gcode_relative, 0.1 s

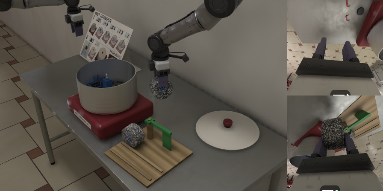R 69 -335 260, 0 0 -100, -79 -61 0, 50. L 301 220 303, 0 0 -100, -60 -80 0, 48. Base. Camera -1054 -811 987, 75 37 -55, 42 -91 -4

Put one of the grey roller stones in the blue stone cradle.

T1 G91 G1 X5.4 Y6.0 Z5.1 A0.0 B0.0 C0.7 S40.8
